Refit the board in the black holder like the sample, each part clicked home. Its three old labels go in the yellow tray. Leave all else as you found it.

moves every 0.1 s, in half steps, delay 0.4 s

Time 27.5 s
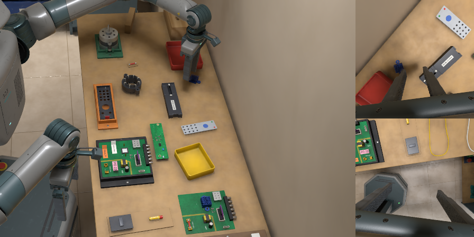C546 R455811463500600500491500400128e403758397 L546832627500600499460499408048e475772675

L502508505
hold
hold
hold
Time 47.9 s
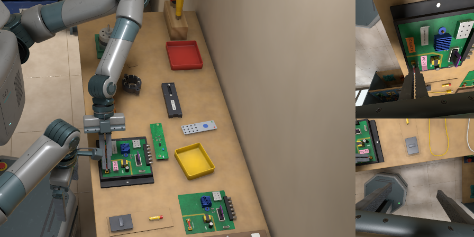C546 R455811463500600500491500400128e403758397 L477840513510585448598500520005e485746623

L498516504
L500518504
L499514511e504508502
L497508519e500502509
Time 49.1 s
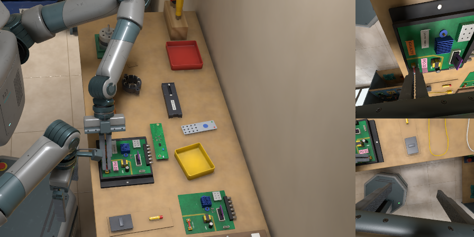C546 R455811462500600500491500400128e403758397 L477842514510584447598500519005e486747624

L502516501
L502506501
L502504501
L502502501
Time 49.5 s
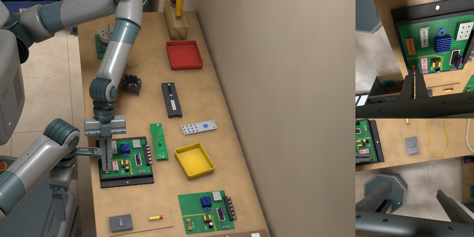C546 R455811463500600500491500400128e404758398 L477843514509590457598500520005e484743617

hold
hold
hold
L499498502500500500500
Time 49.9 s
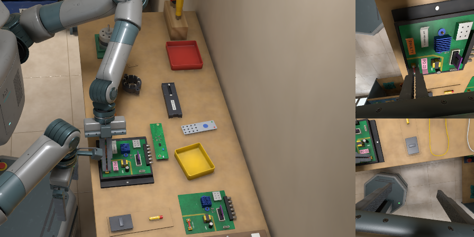C546 R455811463500600500491500400128e403758398 L477843514508591458598501520005e484743617

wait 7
R505502521500518496460 L499498502500500500511
R511508542500536491460 L498494504
R520512565500558487460 L498474508503500499500
R523516580500572482460e549450535 L500448518504500500500
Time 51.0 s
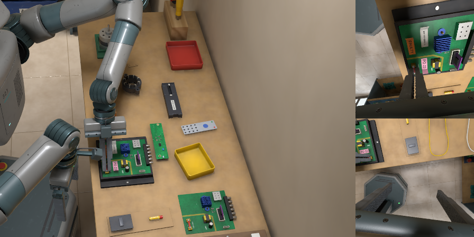C546 R455811463500600500491500400128e403758397 L477843513508591458598501520005e484743616

R525516588501580480460e559438547 L502430547509500500500
R524518590501582480462e566430558 L506426582512500502500
R526518591501584480500e576428570 L509438616514502503500
R527518589502584479500e579424585 L509454636516502504534
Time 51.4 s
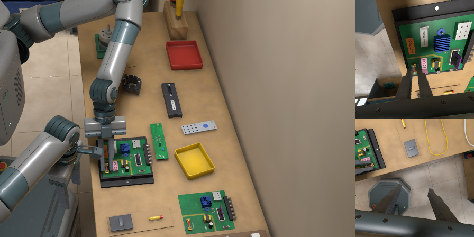C546 R458813469505600500469501405061e409753401 L477841514508591459598501520016e483741618

R527518589502586479500e583424596 L509470645516500504500
R525518588502586479500e586422611 L510478648516500504500
R524518587504586480500e586426623 L509482650517500502500
R524516587502584479500e584430636 L510484651517500502500
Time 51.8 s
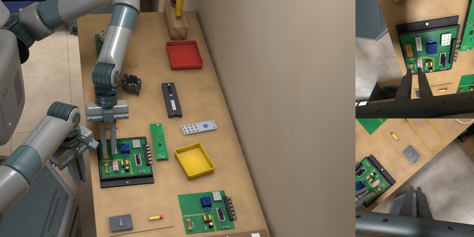C546 R462816484515599494430506429009e421741412 L478829527507593465598500520016e479736633

R524518587502584479500e579436646 L510484651517500502500
R522518586502584479500e572446654 L510482651516500504500
R522518586502584479500e566454657 L510482651516500504500
R522518586502586479500e559464658 L510482651516500504500
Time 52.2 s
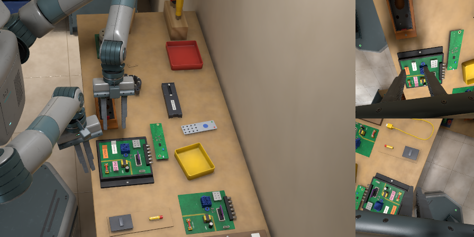C546 R467819498522597486406517470009e435727432 L480826552505596473598500519050e472736653

R520518586502586479500e550472658 L511482649516500504500
R520518586502584479500e543482654 L511482649517500502500
R518518585502584479500e535490648 L511482649517500502500
R518518582502584479500e528498639 L511482649517500502500
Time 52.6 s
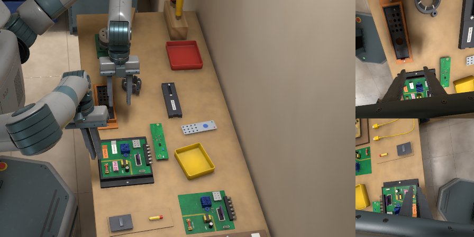C546 R471822513523594475406528517009e446718458 L482823576503598481598500519050e463739673

R517518575502584479500e522504629 L512482647517500502500
R513518568502582479500e515508617 L512482640517500502500
R511520560501578480500e513512604 L510482621515498501500
R509524555502570483500 L507486597512498502500
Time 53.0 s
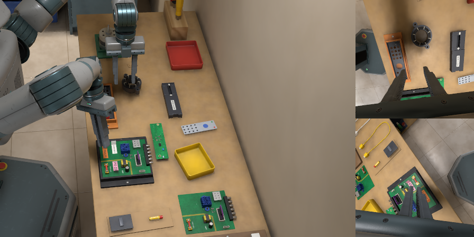C546 R475825527519592465428538559009e452716484 L484820601502599489598500519050e451744689

R509538550502548488500 L504490561
R510552541
R506556526
R503550506 L499498502
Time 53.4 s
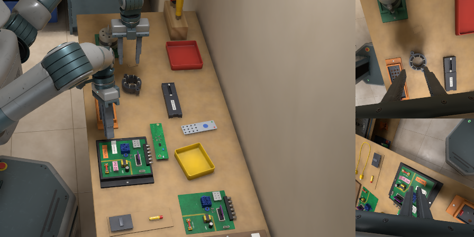C546 R477829539511590458467543584009e455717502 L486817623500600497598500519050e442750699

R501540494
R499532488
R498522490
R499510493500500500491
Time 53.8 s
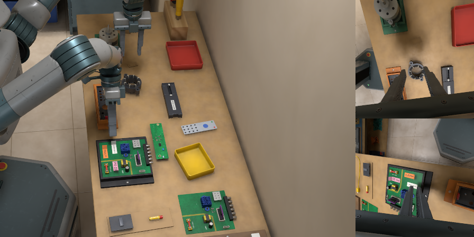C546 R479838545508590457483544588009e458723511 L487817629500600499598501520050e440751700

hold
hold
hold
hold
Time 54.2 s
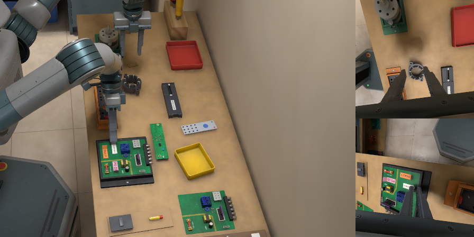C546 R479842544508590457483544588009e460725511 L487817629500600500598500520050e440751700

hold
hold
hold
L498496495
hold
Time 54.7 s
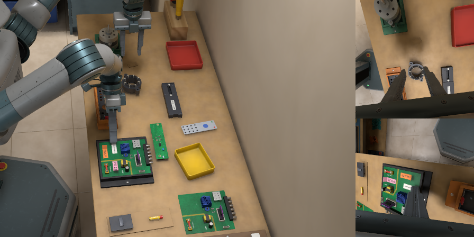C546 R479842543508590456483544588000e460725511 L487817629500600500598500520050e440751700

hold
L497498496
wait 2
R498496499512500502500
R498486499520500504500
R499466497527498505500
R503444495527496505500
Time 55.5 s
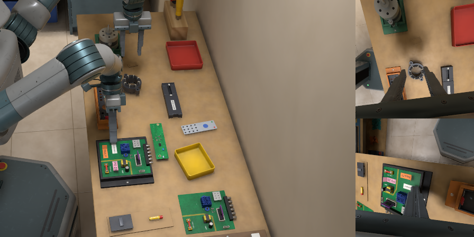C546 R479842543508590456483544588000e460725511 L487817629500600500598500520050e441750700

R522418493517492502500
R545406492504490500500
R582420491496488498500e492492485
R612446489492486498500
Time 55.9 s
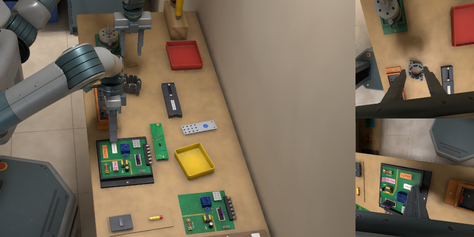C546 R479840543507594466482535592000e459723499 L487817629500600500598500520050e441750700

R635472486490486497500
R642488485490486497500
R644494484491486495500
R644498486491486495500
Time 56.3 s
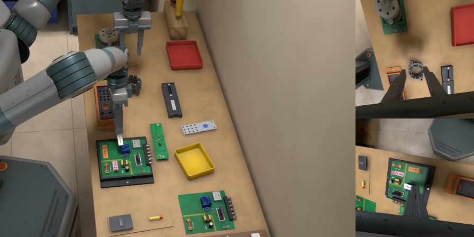C546 R488826542508595470476531592000e458720493 L487817629500600500598500520050e441751700

R644498486492486494500e541560538
R645500487492486494500e540564544
R645506487492486494500e543574548
R641516487491484495500e550596542
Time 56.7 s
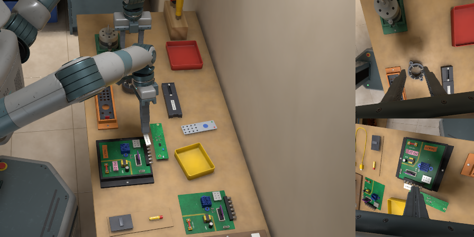C546 R512824540511593466469536588000e464729496 L487817629500600500598500520050e441750700

R622536488491488495500e546604541
R599554489494490494500e544602537
R565566494e534590525
R539566496e528576511
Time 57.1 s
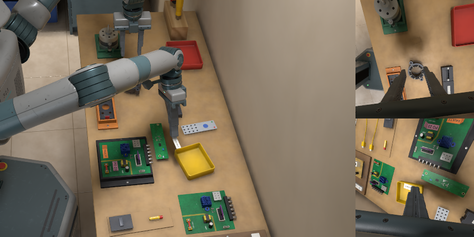C546 R536824538516592463463540584000e471740503 L487817629500600500598500520050e441750700

R517548498e519552503
R505526498e511530501
hold
hold
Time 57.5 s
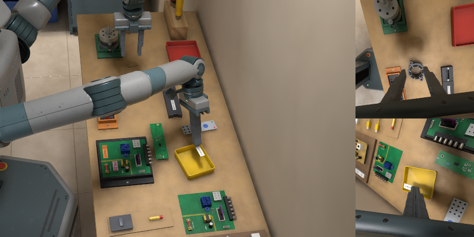C546 R552833537518590461460543581000e477755507 L487817629500600500598500520050e441751700

hold
hold
hold
R495498497
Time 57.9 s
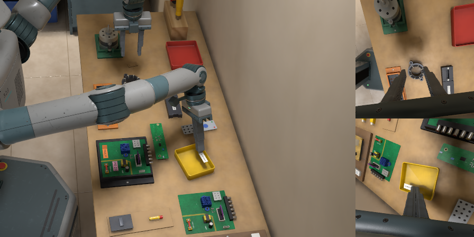C546 R553838537520590461460544580000e478758506 L487817629500600500598500520050e441750700

hold
hold
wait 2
R499516497
R500534500500502500500
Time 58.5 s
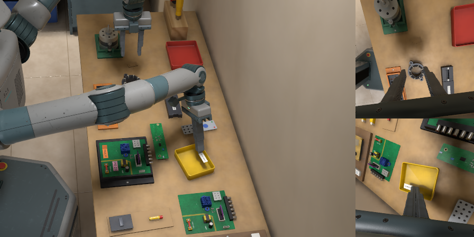C546 R553838537520590461460544580000e478758506 L487817629500600500598500520050e441750700

R502548501
R503548504
R502534501
R500516500500500500520
hold
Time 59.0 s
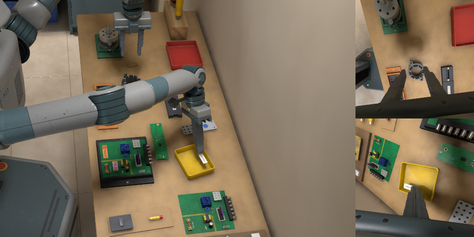C546 R553842537519590461460544581000e479761507 L487817629500600500598500520050e441750700

hold
hold
hold
hold
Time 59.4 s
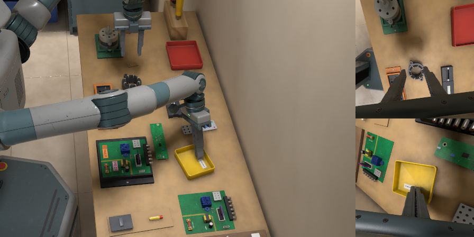C546 R554847537519590460460544581020e480764508 L487817629500600500598500520050e441750700

R494476508
R484452517
R468424517500504500500
R447414510500508500500
R416422500500512500500
R386444498500514500500
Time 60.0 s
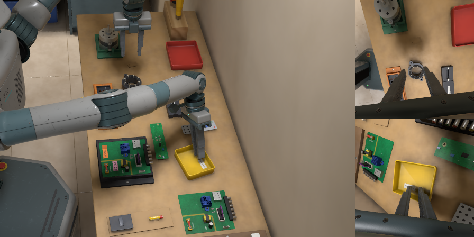C546 R553842539519590460460544581020e480762508 L487817629500600500598500520050e441750700

R363468497502514501500
R352484496502514501490e472432460
R350492497502514501500
R347498498499514502500
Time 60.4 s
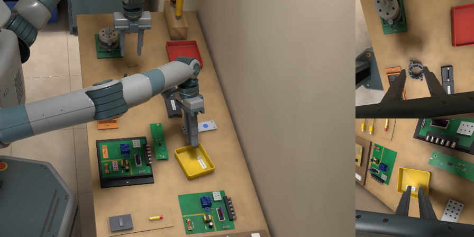C546 R542832540517590459465544583020e476750504 L487817629500600500598500520050e441750700

R347498498499514502500
R347500498499512502500
R349500499501512503500
R349502499501514503500e473460499
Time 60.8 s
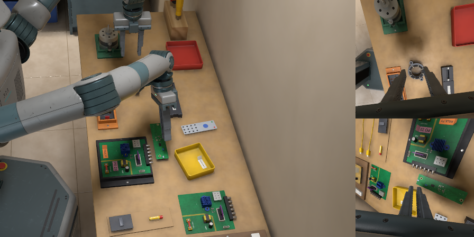C546 R515830540515590458472544585010e470738497 L487817629500600500598500520050e441750700

R353506499501514503500
R360512498501514503500
R387530499501510503500
R420546498
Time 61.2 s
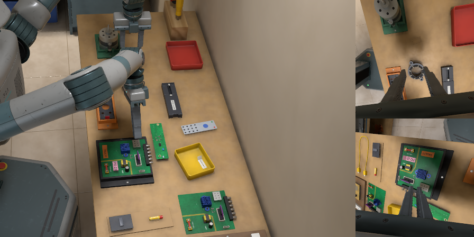C546 R493830540512590458477544587010e465730495 L487817629500600500598500520050e441750700

R455552494
R480548491
R493540487
R496534486
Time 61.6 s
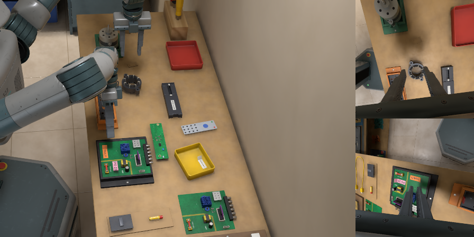C546 R474834540510590457482544588010e463727497 L487817629500600500598500520050e441750700

R498522490
hold
hold
hold
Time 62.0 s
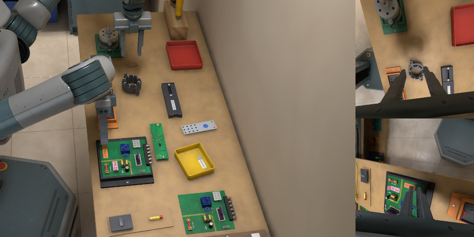C546 R472841538509590457482544588010e466731498 L487817629500600500598500520050e441750700

R498498499500500500490
hold
R498498499
hold
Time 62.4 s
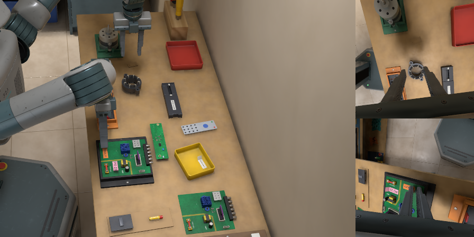C546 R472843538509590457482544588007e466732498 L487817629500600500598500520050e441750700

hold
hold
R499494497511500501500
R497486496519500503500
R498468495527498505500
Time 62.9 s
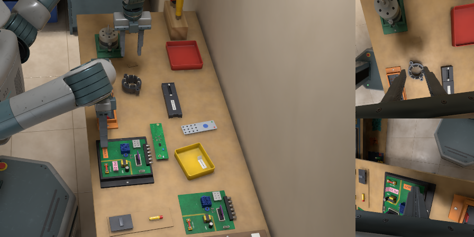C546 R472842538509590457482544588000e466732498 L487817629500600500598500520050e441750700

R501448494527498505500e478480409
R519422494516494504500
R541408495504492500500
R576418493496488498500
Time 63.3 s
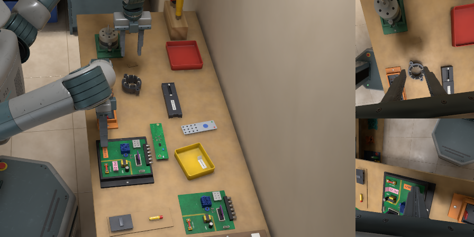C546 R472840537507594466481534592000e465731490 L487817629500600500598500520050e441750700

R607444491490486497500
R629470487490486497500
R638486487490486497500
R641494487491486495500e530536525
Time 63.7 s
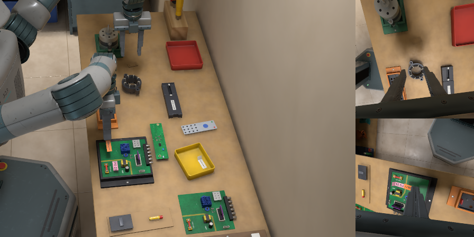C546 R478827537508595471477530592000e461726481 L487817629500600500598500520050e441751700

R641498487491486495500e530538532
R641498487492488494500
R641500487492488494500
R640508488492486494500
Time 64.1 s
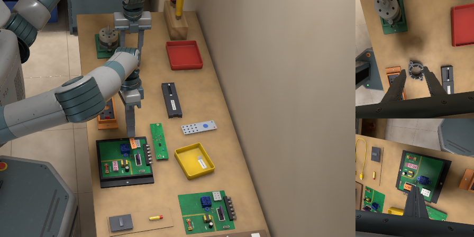C546 R503824535511593466469536588000e465731483 L487817629500600500598500520050e441750700

R635518488491486495500
R617538490491488495500
R595554492
R564566495496494495500
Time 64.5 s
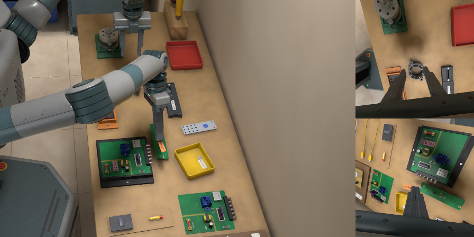C546 R526824533515592463464540584000e470738488 L487817629500600500598500520050e441750700

R536566496
R517548498
hold
R501508498
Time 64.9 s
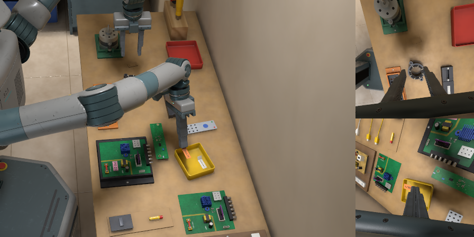C546 R541831532517590461461543581000e476749495 L487817629500600500598500520050e441750700

hold
hold
hold
R496516498
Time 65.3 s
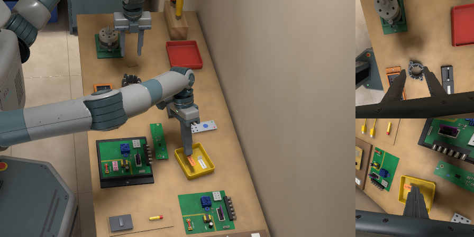C546 R543838532519590460461544581000e477753496 L487817629500600500598500520050e441750700

R496534498
R496548498
R498548499e509526509
R497534501
R496516500503500499520
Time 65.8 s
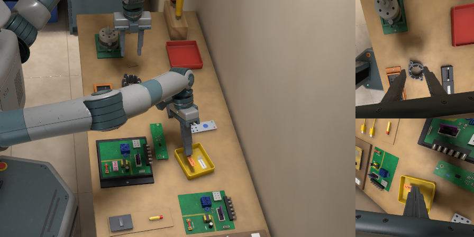C546 R543839532519590460461544581000e478754496 L487817629500600500598500520050e441750700

hold
hold
R499498497500500500500
hold
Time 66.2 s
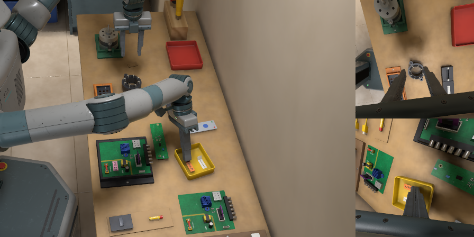C546 R543846532519590460461544581000e479757497 L487817629500600500598500520050e441750700

hold
hold
R494476508
R487452516502502501500
